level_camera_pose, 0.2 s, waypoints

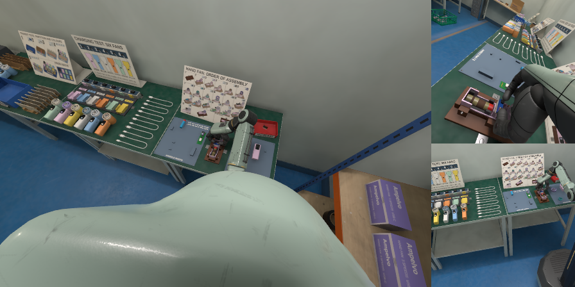R 7 788 459, -9 99 -14, -92 -3 39, 11, tips 21 35 129, 23 76 131, 8 54 76, -13 52 67. Base. Head 19 60. Camera 1649, 0 87 50, 100 0 0
R502697365491599486408497539011t500500500i500500500m500500500r500500500 B500500500 E500500

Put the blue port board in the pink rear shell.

R502697365488598484409495541000t500506497i501493496m500500501 E499500
